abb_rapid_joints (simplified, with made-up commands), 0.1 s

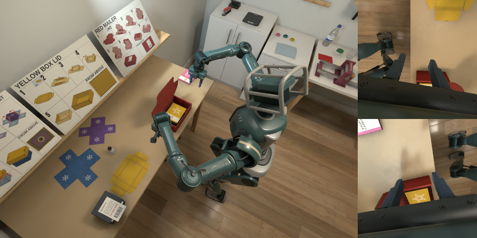R joints 111 42 -102 97 -73 89 -36, 475 -186 978, 0 5 -100, -100 3 0, 61. L joints 121 58 -113 102 -72 90 -60, 444 292 980, -1 -3 -100, 98 -19 0, 50. Torso joints 317. Base. Camera 172 724 1957, 22 -51 -83, -88 -48 6
T_ROB_R: MoveAbsJ [111.2,42.3,-101.8,96.7,-72.9,88.7,-35.5], v10, fine, tool0;
T_ROB_R: g_MoveTo 60.6;
T_ROB_L: MoveAbsJ [121.1,57.9,-112.6,102.3,-71.8,90.1,-59.6], v10, fine, tool0;
T_ROB_L: g_MoveTo 50.0;
Set_torso [316.6];
Set_base [0.0,0.0,0.0];

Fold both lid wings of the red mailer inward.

T_ROB_R: MoveAbsJ [109.7,35.5,-102.0,79.7,-72.1,89.6,-45.4], v800, fine, tool0;
T_ROB_R: g_MoveTo 49.6;
T_ROB_L: MoveAbsJ [117.8,47.1,-111.7,90.4,-68.7,87.5,-53.9], v500, fine, tool0;
Set_torso [314.6];
Set_base [0.1,0.0,0.0];
